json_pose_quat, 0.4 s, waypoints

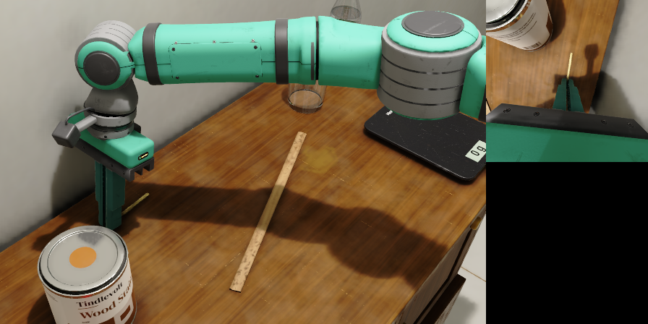R 336 -760 874, 17 1 -99, 5 -100 0, 4. Camera 657 -231 1537, -57 -47 -67, -66 75 3
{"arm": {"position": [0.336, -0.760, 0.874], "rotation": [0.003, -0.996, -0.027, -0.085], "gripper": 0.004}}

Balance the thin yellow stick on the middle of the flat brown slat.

{"arm": {"position": [0.323, -0.751, 0.906], "rotation": [0.000, -0.996, 0.004, -0.089], "gripper": 0.000}}
